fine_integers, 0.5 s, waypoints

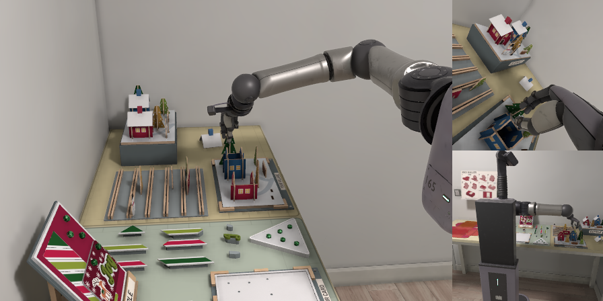R 382 -569 124, 3 -5 -100, 14 -99 6, 14, tips 13 26 104, 20 53 105, 5 53 105, -9 34 55. Base. Camera 511 542 614, -10 -90 -43, -99 11 1
38228,-56934,12424,30799,2145,372,1421,1262,2599,10437,1961,5282,10543,531,5279,10514,-873,3356,5534,0,0,0

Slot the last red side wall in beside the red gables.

43707,-54161,10858,28848,11729,406,1436,1268,2609,10438,1964,5325,10523,530,5269,10508,-873,3356,5547,7,-2,-1
